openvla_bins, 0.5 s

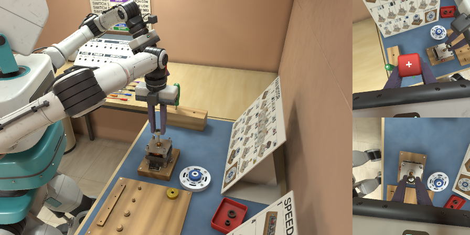R -62 41 938, 0 83 55, 96 15 -22, 24. L -51 -158 1035, 45 84 30, -42 50 -76, 42. Camera 716, 0 -83 -55

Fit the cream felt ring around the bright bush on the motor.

129 162 150 128 128 128 0 128 128 128 128 128 128 63
